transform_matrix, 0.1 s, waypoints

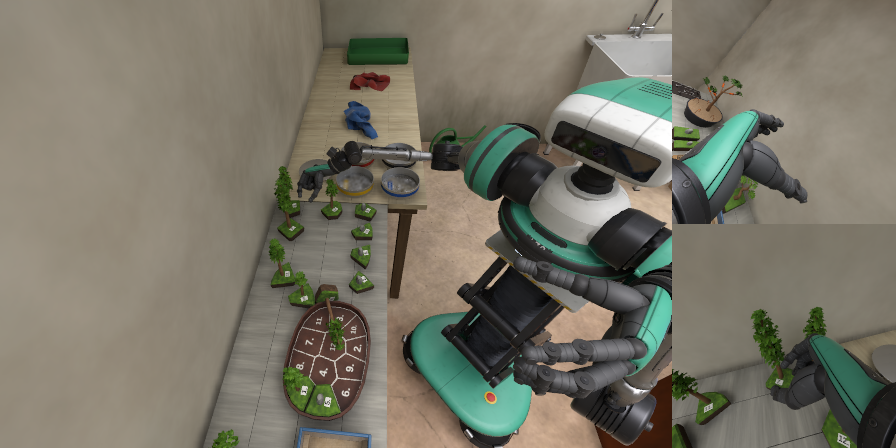R 398 -637 179, 65 27 -71, 37 -93 -1, 18, tips 15 24 125, 15 70 126, 6 44 74, -10 40 66, -21 39 60. L 524 131 682, 61 -79 -2, -79 -60 -13, 96, tips 15 12 123, 21 -106 124, 4 -106 125, -13 -107 122, -28 -104 102. Base. Camera 763 171 1001, -34 -58 -74, -83 56 -5
right matrix: 0.663 0.373 0.649 0.398 0.257 -0.928 0.271 -0.637 0.703 -0.013 -0.711 0.179; gripper: 0.018; thumb: 0.015 0.024 0.125; index: 0.015 0.070 0.126; middle: 0.006 0.044 0.074; ring: -0.010 0.040 0.066; little: -0.021 0.039 0.060
left matrix: -0.092 -0.787 0.610 0.524 -0.100 -0.602 -0.792 0.131 0.991 -0.134 -0.023 0.682; gripper: 0.096; thumb: 0.015 0.012 0.123; index: 0.021 -0.106 0.124; middle: 0.004 -0.106 0.125; ring: -0.013 -0.107 0.122; little: -0.028 -0.104 0.102
base: 0.000 0.000 0.000

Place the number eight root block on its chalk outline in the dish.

right matrix: 0.666 0.361 0.653 0.364 0.254 -0.933 0.257 -0.697 0.702 -0.005 -0.712 0.147; gripper: 0.017; ring: -0.010 0.041 0.066; little: -0.021 0.039 0.059
left matrix: -0.089 -0.785 0.613 0.525 -0.099 -0.605 -0.790 0.131 0.991 -0.131 -0.024 0.681
